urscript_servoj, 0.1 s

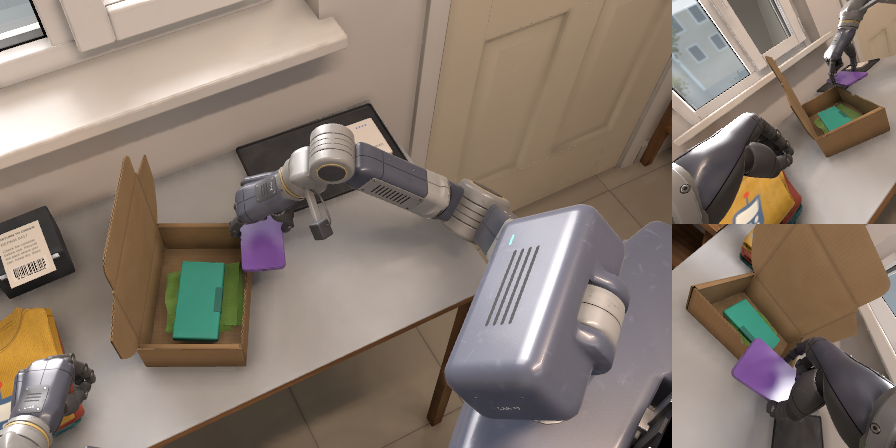R joints 38 56 -53 99 50 -86 -11, 543 -147 109, 13 -12 -98, 73 69 1, 43, tips 14 9 124, 16 90 126, 6 45 63, -10 42 56, -22 41 51. L joints 59 65 -62 80 103 -67 -41, 566 223 147, 16 -40 -90, -59 70 -41, 0, tips 15 -43 124, 21 -53 126, 4 -52 125, -13 -51 122, -28 -53 110. Torso joints 470. Base. Camera 42 340 1142, 33 -46 -83, -81 -58 0
servoj([0.6553, 0.9777, -0.9214, 1.7206, 0.8689, -1.5095, -0.1853]) # right
rq_move(140) # right
set_thumb([0.014, 0.009, 0.124]) # right
set_index([0.016, 0.090, 0.126]) # right
set_middle([0.006, 0.045, 0.063]) # right
set_ring([-0.010, 0.042, 0.056]) # right
set_little([-0.022, 0.041, 0.051]) # right
servoj([1.0308, 1.1327, -1.0746, 1.3891, 1.8060, -1.1780, -0.7226]) # left
rq_move(255) # left
set_thumb([0.015, -0.043, 0.124]) # left
set_index([0.021, -0.053, 0.126]) # left
set_middle([0.004, -0.052, 0.125]) # left
set_ring([-0.013, -0.051, 0.122]) # left
set_little([-0.028, -0.053, 0.110]) # left
set_torso([0.470])
set_base([0.000, 0.000, 0.0000])

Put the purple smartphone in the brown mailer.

servoj([0.5291, 0.9888, -0.9598, 1.7825, 0.7424, -1.5575, 0.0555]) # right
rq_move(180) # right
set_thumb([0.016, 0.032, 0.122]) # right
set_index([0.016, 0.069, 0.125]) # right
set_ring([-0.011, 0.042, 0.057]) # right
set_little([-0.021, 0.041, 0.051]) # right
servoj([1.0309, 1.1313, -1.0748, 1.3885, 1.8058, -1.1775, -0.7244]) # left
set_thumb([0.015, -0.046, 0.123]) # left
set_index([0.021, -0.051, 0.125]) # left
